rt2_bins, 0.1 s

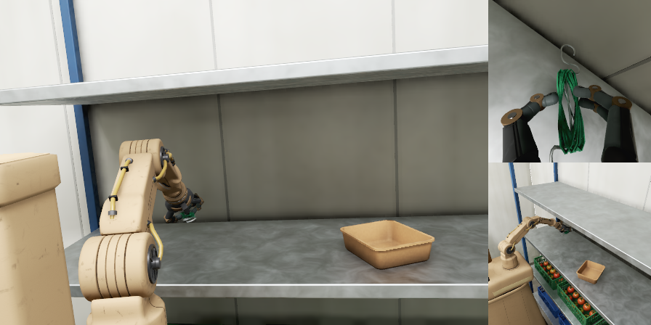R 631 94 1100, 78 8 -62, 43 -79 43, 21, tips 0 -21 109, 10 11 108, -10 18 110. Camera -417 -258 1390, 98 16 -14, 15 -99 -8

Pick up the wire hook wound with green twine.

0 120 113 133 118 130 127 241 128 129 128 128 127 127 128 128 128
